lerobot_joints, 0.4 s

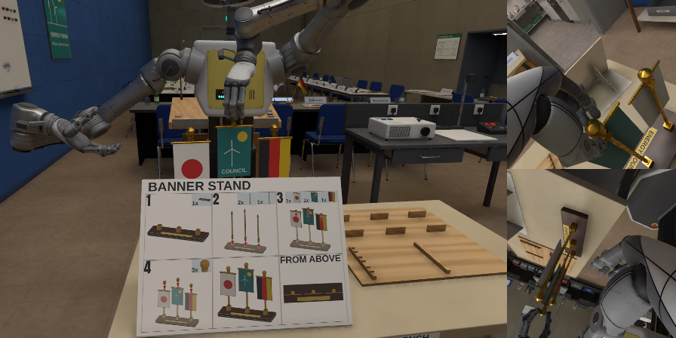R joints -10 53 20 88 -53 100 -76, 407 -427 293, 23 91 33, -10 36 -93, 104, tips 9 -10 133, 25 112 135, 7 113 135, -11 113 131. L joints 118 42 -94 117 -104 61 -91, 480 -48 353, -1 -1 -100, -94 35 0, 27, tips 15 -30 134, 25 -73 135, 6 -72 135, -11 -68 131. Torso joints 788. Base. Camera 1476 -156 509, -94 16 -31, 16 99 2
{"right_j1.pos": -9.8, "right_j2.pos": 52.7, "right_j3.pos": 20.2, "right_j4.pos": 88.3, "right_j5.pos": -53.1, "right_j6.pos": 100.4, "right_j7.pos": -76.5, "right_grip.pos": 100, "right_thumb_x.pos": 8.8, "right_thumb_y.pos": -10.0, "right_thumb_z.pos": 133.1, "right_index_x.pos": 24.9, "right_index_y.pos": 112.3, "right_index_z.pos": 134.9, "right_middle_x.pos": 6.5, "right_middle_y.pos": 112.7, "right_middle_z.pos": 135.3, "right_ring_x.pos": -11.4, "right_ring_y.pos": 113.1, "right_ring_z.pos": 131.3, "left_j1.pos": 118.4, "left_j2.pos": 41.6, "left_j3.pos": -94.1, "left_j4.pos": 117.5, "left_j5.pos": -104.2, "left_j6.pos": 60.7, "left_j7.pos": -90.9, "left_grip.pos": 26, "left_thumb_x.pos": 15.2, "left_thumb_y.pos": -29.9, "left_thumb_z.pos": 133.7, "left_index_x.pos": 25.5, "left_index_y.pos": -73.2, "left_index_z.pos": 135.3, "left_middle_x.pos": 5.8, "left_middle_y.pos": -72.0, "left_middle_z.pos": 135.3, "left_ring_x.pos": -11.3, "left_ring_y.pos": -68.0, "left_ring_z.pos": 131.5, "t1.pos": 788.0, "forward.pos": 0.0, "left.pos": 0.0, "turn_left.pos": 0.0}

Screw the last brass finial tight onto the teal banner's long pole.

{"right_j1.pos": -9.8, "right_j2.pos": 52.8, "right_j3.pos": 20.2, "right_j4.pos": 88.5, "right_j5.pos": -53.1, "right_j6.pos": 100.3, "right_j7.pos": -76.3, "right_grip.pos": 100, "right_thumb_x.pos": 8.8, "right_thumb_y.pos": -9.9, "right_thumb_z.pos": 133.1, "right_index_x.pos": 24.9, "right_index_y.pos": 112.2, "right_index_z.pos": 134.9, "right_middle_x.pos": 6.5, "right_middle_y.pos": 112.7, "right_middle_z.pos": 135.4, "right_ring_x.pos": -11.4, "right_ring_y.pos": 113.1, "right_ring_z.pos": 131.4, "left_j1.pos": 124.1, "left_j2.pos": 27.1, "left_j3.pos": -97.6, "left_j4.pos": 105.2, "left_j5.pos": -88.8, "left_j6.pos": 85.8, "left_j7.pos": -49.7, "left_grip.pos": 30, "left_thumb_x.pos": 14.6, "left_thumb_y.pos": -26.3, "left_thumb_z.pos": 133.8, "left_index_x.pos": 24.5, "left_index_y.pos": -74.2, "left_index_z.pos": 135.3, "left_middle_x.pos": 6.8, "left_middle_y.pos": -75.0, "left_middle_z.pos": 135.3, "left_ring_x.pos": -11.3, "left_ring_y.pos": -75.4, "left_ring_z.pos": 131.5, "t1.pos": 787.7, "forward.pos": 0.0, "left.pos": -0.2, "turn_left.pos": 0.0}
